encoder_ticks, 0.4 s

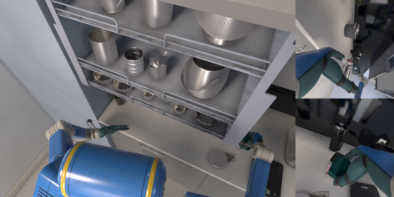R joints 8 39 9 81 41 -53 23, 600 -485 142, 20 27 -94, 88 -47 6, 75, tips 14 3 125, 21 92 126, 4 93 125. L joints 50 50 -124 56 -124 -83 -14, 494 242 148, -2 -86 51, -62 41 67, 96, tips 15 13 123, 22 -106 124, 4 -107 125. Torso joints 861. Base. Camera 15 -115 1264, 54 19 -82, 27 -96 -4
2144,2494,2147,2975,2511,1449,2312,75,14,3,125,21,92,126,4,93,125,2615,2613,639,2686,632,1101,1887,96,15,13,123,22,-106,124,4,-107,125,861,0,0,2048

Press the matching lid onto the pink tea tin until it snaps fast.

2215,2486,2134,2865,2526,1501,2268,60,17,45,118,20,64,124,4,78,124,2615,2614,639,2687,632,1101,1886,96,16,13,123,21,-106,124,4,-107,125,861,0,0,2048
